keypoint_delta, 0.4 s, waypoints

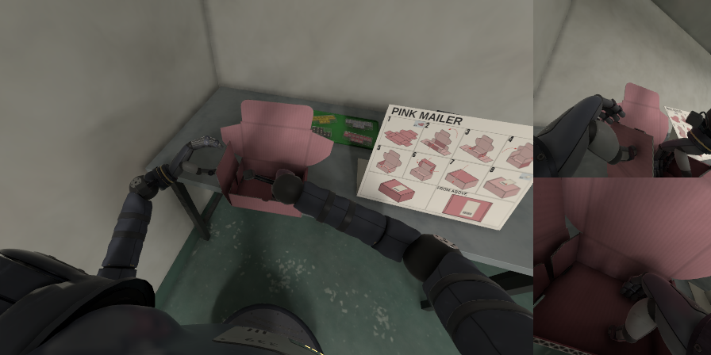R 33 567 401, -17 98 9, 29 -4 96, 62, tips 13 8 124, 21 85 125, 4 84 126, -12 85 122, -27 87 110. L -146 430 424, 96 25 11, -11 72 -68, 56, tips 15 -10 124, 21 -81 125, 4 -81 125, -13 -82 122, -28 -83 109. Base. Head 16 51. Camera 586, 0 78 63, 100 0 0

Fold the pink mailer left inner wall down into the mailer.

R501511499502500506500500497t504504501i500500500m500500499r500500500l500500500 L567523510499489490499528481t500495500i500502500m500502500r500502500l500501500 B500500500 E500500
